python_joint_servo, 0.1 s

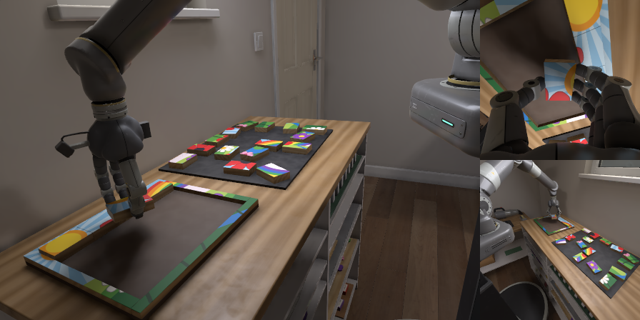R joints -23 58 -31 72 11 66 20, 740 48 85, 2 -3 -100, 64 -77 4, 48, tips 0 -38 175, 30 33 178, 0 34 178, -30 34 178. Torso joints 844. Base. Camera 448 625 385, 10 -93 -36, -99 -7 -8
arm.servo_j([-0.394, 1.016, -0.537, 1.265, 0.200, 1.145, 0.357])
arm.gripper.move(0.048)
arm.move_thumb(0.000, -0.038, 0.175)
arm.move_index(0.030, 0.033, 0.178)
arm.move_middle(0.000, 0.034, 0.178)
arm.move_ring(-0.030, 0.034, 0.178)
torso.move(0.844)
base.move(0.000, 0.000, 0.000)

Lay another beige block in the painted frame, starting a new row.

arm.servo_j([-0.404, 1.073, -0.465, 1.128, 0.129, 1.184, 0.215])
arm.gripper.move(0.033)
arm.move_thumb(0.000, -0.013, 0.168)
arm.move_index(0.030, 0.020, 0.175)
arm.move_middle(0.000, 0.021, 0.175)
arm.move_ring(-0.030, 0.022, 0.175)
